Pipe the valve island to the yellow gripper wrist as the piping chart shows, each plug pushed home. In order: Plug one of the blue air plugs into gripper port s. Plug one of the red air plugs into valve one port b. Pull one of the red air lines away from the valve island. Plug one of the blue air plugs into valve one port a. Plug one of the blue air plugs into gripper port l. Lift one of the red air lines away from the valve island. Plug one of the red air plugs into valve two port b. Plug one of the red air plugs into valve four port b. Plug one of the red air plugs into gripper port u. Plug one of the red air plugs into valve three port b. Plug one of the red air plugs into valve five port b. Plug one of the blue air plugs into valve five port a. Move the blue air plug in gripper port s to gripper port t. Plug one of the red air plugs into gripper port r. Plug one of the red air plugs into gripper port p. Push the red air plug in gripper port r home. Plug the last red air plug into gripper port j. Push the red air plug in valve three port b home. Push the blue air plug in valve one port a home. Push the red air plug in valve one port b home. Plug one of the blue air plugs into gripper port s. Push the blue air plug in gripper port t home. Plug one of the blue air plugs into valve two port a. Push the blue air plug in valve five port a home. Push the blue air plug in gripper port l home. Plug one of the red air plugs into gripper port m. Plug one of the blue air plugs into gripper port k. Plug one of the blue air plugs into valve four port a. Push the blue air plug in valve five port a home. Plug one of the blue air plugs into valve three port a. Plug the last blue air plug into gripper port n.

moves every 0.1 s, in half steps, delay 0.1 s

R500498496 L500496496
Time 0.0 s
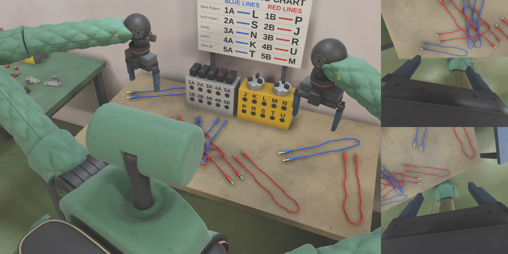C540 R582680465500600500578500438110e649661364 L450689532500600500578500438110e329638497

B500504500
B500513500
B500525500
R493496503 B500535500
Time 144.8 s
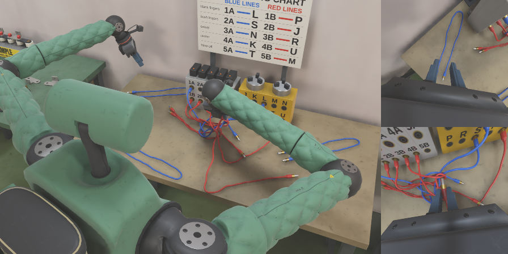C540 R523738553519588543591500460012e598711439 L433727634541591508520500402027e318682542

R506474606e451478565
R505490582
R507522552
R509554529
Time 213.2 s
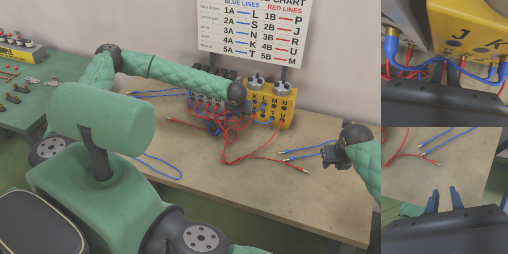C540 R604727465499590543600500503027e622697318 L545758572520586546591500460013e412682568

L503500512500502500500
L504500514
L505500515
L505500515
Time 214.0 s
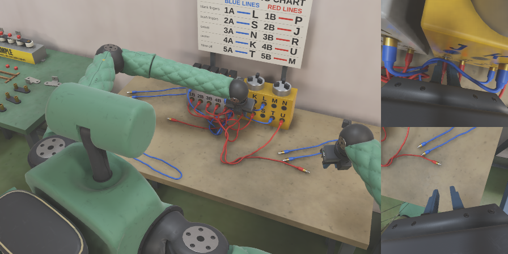C540 R604727464499590543600500503027e622697318 L546758574519587545591501460013e413682567

hold
hold
hold
L500498504e506500499
L496498497e506500499
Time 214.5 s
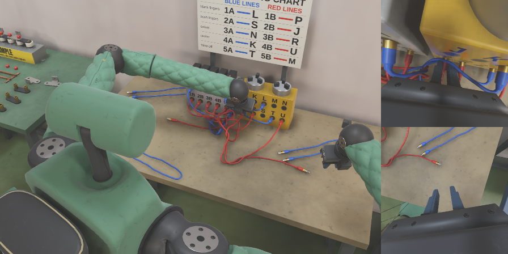C540 R604727465499591543600500503027e622697318 L546758574520587545591501460013e413682567

Le506502499
hold
hold
hold
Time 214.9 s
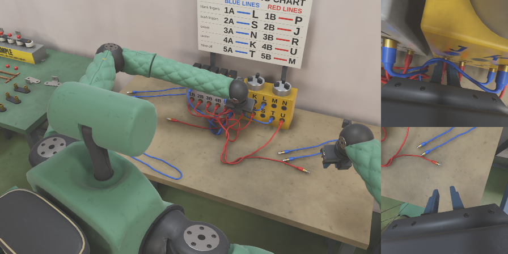C540 R604727465499591542600500503027e622697318 L546758574520586546591500459013e413681568

hold
hold
L496498497
hold
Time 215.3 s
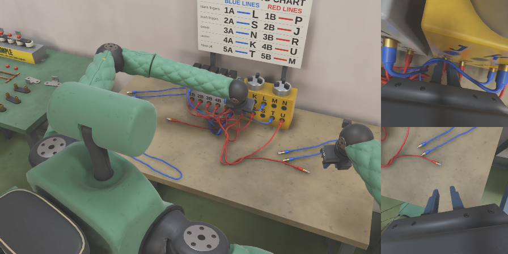C540 R604727465499590543600500503027e622697318 L546758574520586546591500459013e412681567

hold
hold
L499498503
L501498506
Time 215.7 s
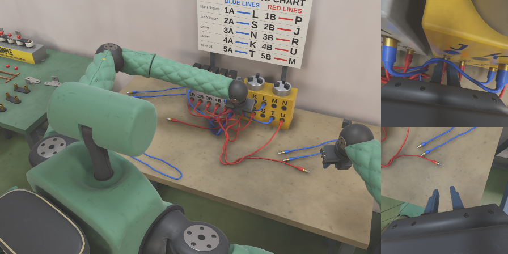C540 R604727465499590543600500503027e622697318 L546758574520586546591500459013e412681567

L502498508
L502498510
L501498506
L499498503
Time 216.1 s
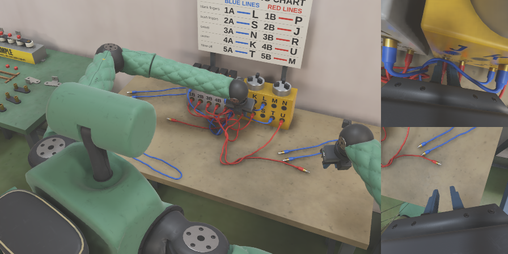C540 R604727464499590543600500503027e622697318 L546758574520587545591500459013e413681567

hold
hold
hold
L494498492
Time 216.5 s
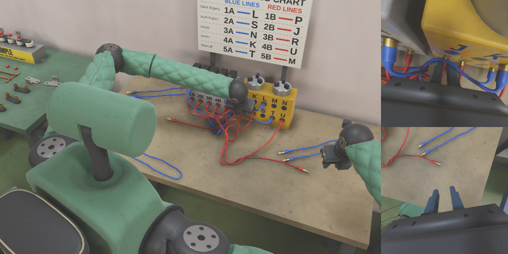C540 R604727465499591543600500503027e622697318 L546758574520587546591500459013e413681567

L490498483
L486498476
L487498477
L491498485
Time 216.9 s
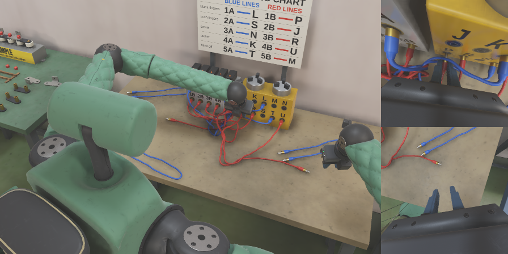C540 R604727465499590543600500503027e622697318 L544758570521586546591500459013e411682568

L495498494
hold
L497498499
hold
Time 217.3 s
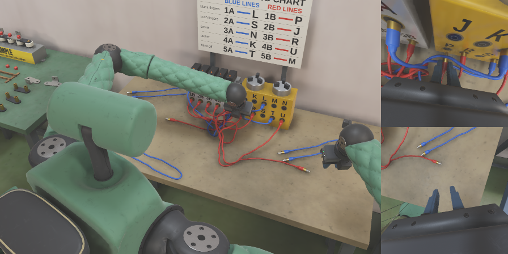C540 R604727465499591543600500503027e622697318 L544758569521586546591500459013e411682568

L497498499
hold
L500500504
L502500508501500497500e513500499
L502500510e513500499
L502498510e513504499
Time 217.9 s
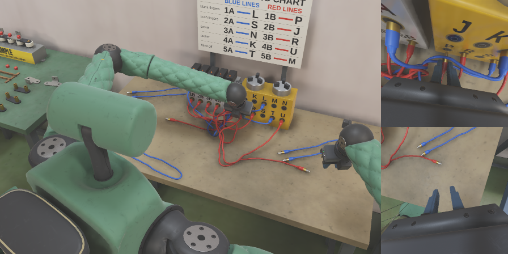C540 R604727465499591543600500503027e622697318 L544758570521586546591500459013e411681568

L502500510e517512499
L503500512
L503500512
L504500514
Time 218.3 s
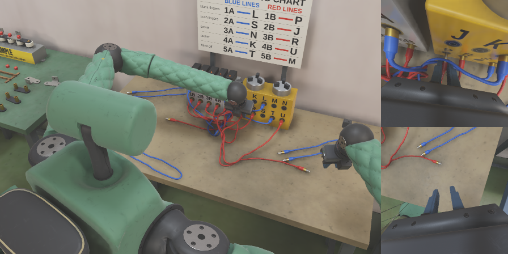C540 R604727465499590543600500503027e622696318 L545758572521586546591500459013e412681568

L504498514
L505498515
L505498515
L505498515
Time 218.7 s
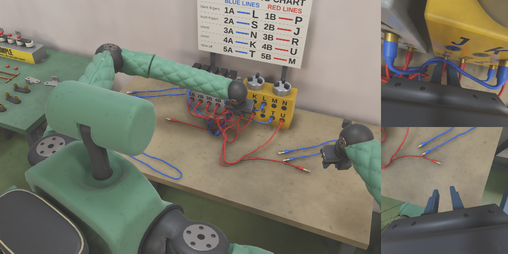C540 R604727465499590543600500503027e622696318 L546758573520587546591500460013e412682568

L506498517
L507498519
L507500519
hold
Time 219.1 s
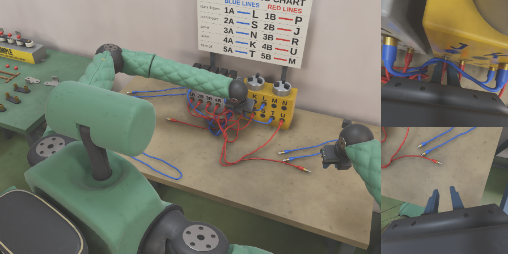C540 R604727465499590543600500503027e622696318 L546758574520587545591500460013e413682567

hold
hold
L500498504
L497498499
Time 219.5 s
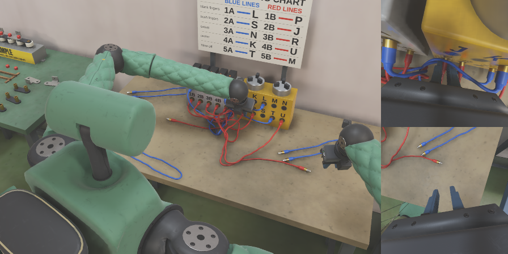C540 R604727465499590543600500503027e622696318 L546758574520587546592500460013e413682567

L496498497
hold
hold
L498496501
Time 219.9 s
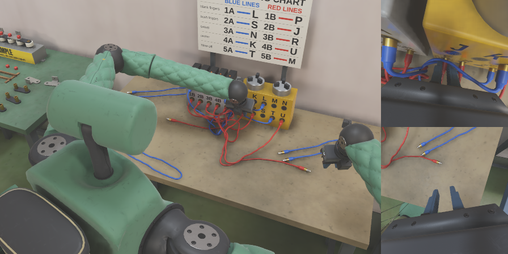C540 R604727465499591542600500503027e622696318 L546758574521586547591500459013e412682568

L500498504
L501498506
L502498508
L501498506
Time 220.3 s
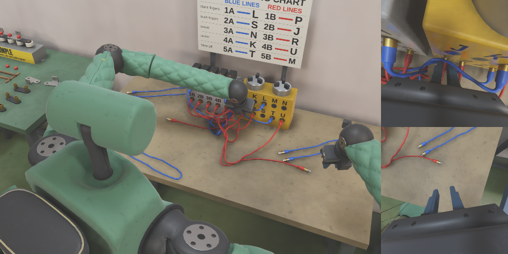C540 R604727465499590543600500503027e622696318 L546758574521586546591500459013e412682568

L500498504
hold
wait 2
L501498506
L502498510
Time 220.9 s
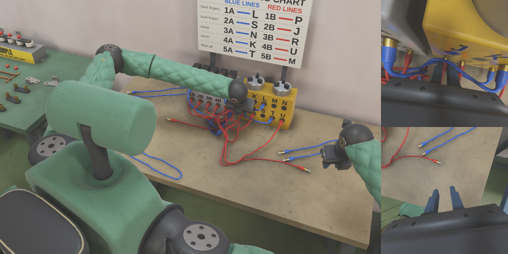C540 R604727465499590543600500503027e622696318 L546758574521586546591500459013e412682568

L503498512
Re503504512 L504498514e514500498
hold
hold
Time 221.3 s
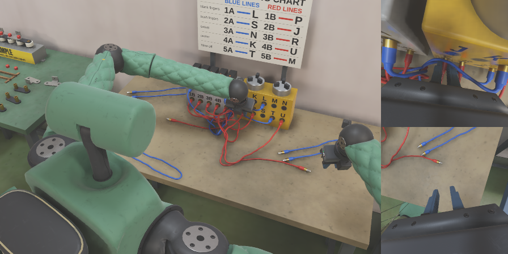C540 R604727465499591542600500503027e622696318 L546758574520587545592500460013e413682567

L503498512
L502498510
L502498508
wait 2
L500498504503502496514
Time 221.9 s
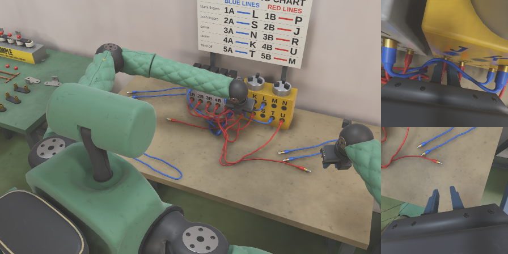C540 R604727465499591543600500503027e622696318 L546758574520587546592500460013e413681567

L498496501503502496508
L494488492
L491478485
L485472487502500499500
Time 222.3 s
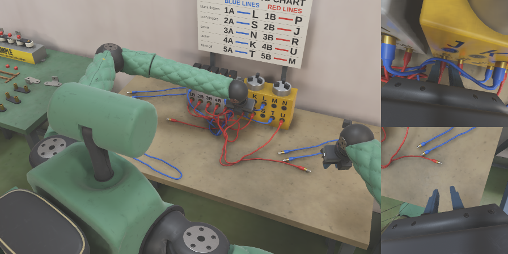C540 R604727465498591542600500503027e622696318 L546756573521586546591499459020e411681568

L490470487
L494478492
L498490496
L502506504
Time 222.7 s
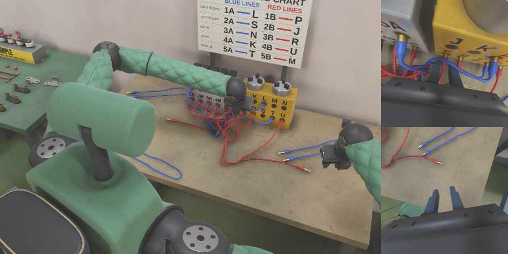C540 R604727465499590543600500503027e622696318 L545753571522586546591499459020e410679568

L503518512
L502522514e517512499
L501520513
L499512507
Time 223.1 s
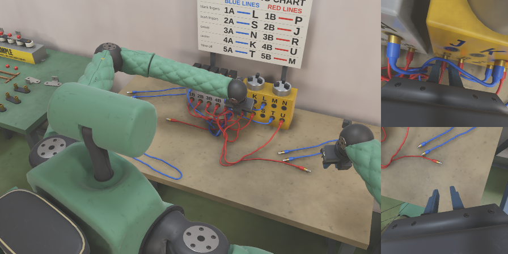C540 R604727465499590543600500503027e622696318 L546757573521586546591499459021e412681568

hold
L498506505500500500490
L498506505500500500490
L497506504500500500490
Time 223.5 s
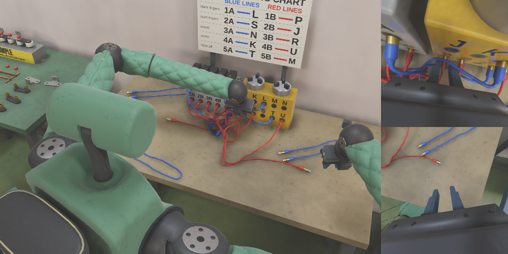C540 R604727465499590543600500503027e622696318 L546757573521586547591500459021e412681567

hold
L499504503499500498493
L499504503499500498493
L499504503499500498494
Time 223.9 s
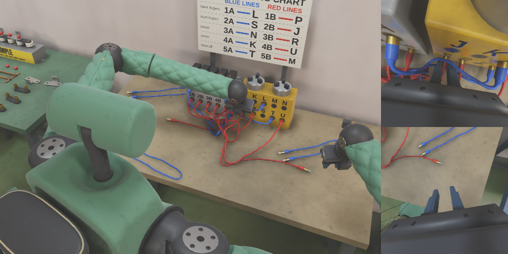C540 R604727465499590543600500503027e622696318 L546757573521586546591500459013e412681567

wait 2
L500504504
L501504506
L502504510
L503504512
L502504510
L502504508
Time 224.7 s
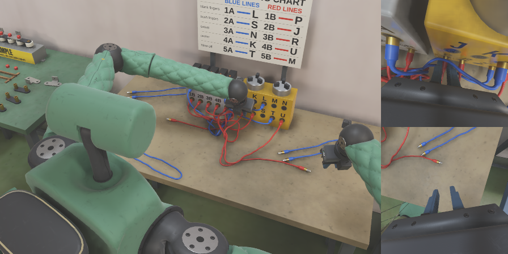C540 R604727465499590543600500503027e622696318 L546757573520587546591500459013e412681567

L501504506
hold
hold
L500504504501500497515
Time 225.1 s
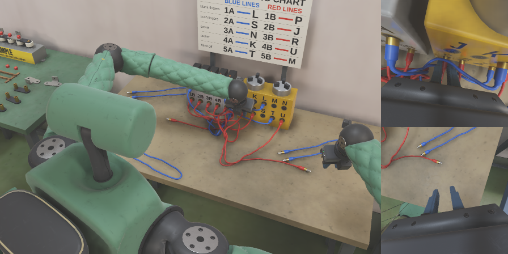C540 R604727465499591543600500503027e622696318 L546757573520586546591500459013e412681567

L498502501501500497510
L495488494
L489472485502500499497
L499466478500500500490
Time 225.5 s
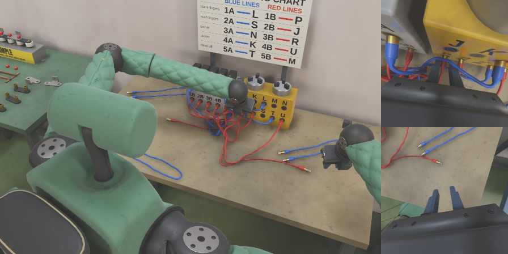C540 R604727465498591542600500503027e622696318 L545755572521586546591500459020e411680568

L516470473
L534482473499500498510e546494494
L543494478
L537508489
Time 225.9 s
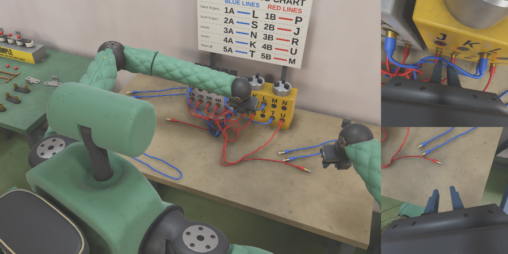C540 R604727465499590543600500503027e622696318 L551752567521586546591499460022e418678567

L525518502
L514522511
L510520511
L504514509
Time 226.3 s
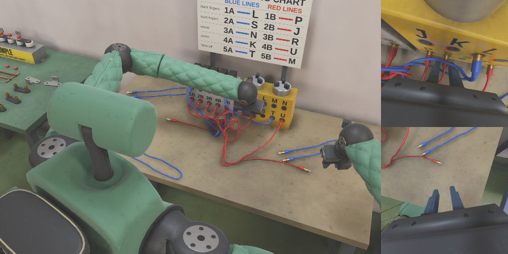C540 R604727465499591543600500503027e622696318 L555756569521586546591499459022e421681566

L503508505
L500504504500500500490
L500504504500500500490
L498502505500500500490
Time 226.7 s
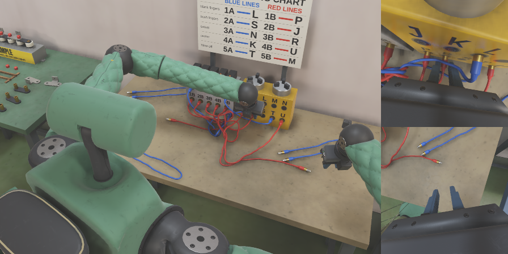C540 R604727465499590543600500503027e622696318 L555757569522586546591499459014e422682566

L498502505500500500493
L498500505500500500493
L498500505500498500494
hold
